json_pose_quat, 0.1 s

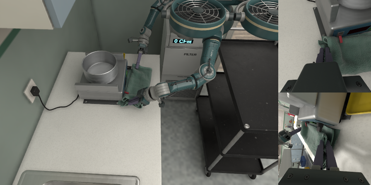R 399 207 942, 18 85 -50, 14 -53 -84, 6. L 415 478 955, 65 -20 -74, -20 -98 9, 4. Camera 337 1072 1796, 4 -62 -79, -100 -5 0
{"right": {"position": [0.399, 0.207, 0.942], "rotation": [0.487, -0.866, -0.015, -0.114], "gripper": 0.006}, "left": {"position": [0.415, 0.478, 0.955], "rotation": [0.078, 0.928, -0.079, 0.355], "gripper": 0.004}}

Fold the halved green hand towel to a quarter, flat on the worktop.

{"right": {"position": [0.400, 0.207, 0.942], "rotation": [0.486, -0.866, -0.015, -0.114], "gripper": 0.007}, "left": {"position": [0.426, 0.476, 0.954], "rotation": [0.077, 0.928, -0.080, 0.355], "gripper": 0.006}}
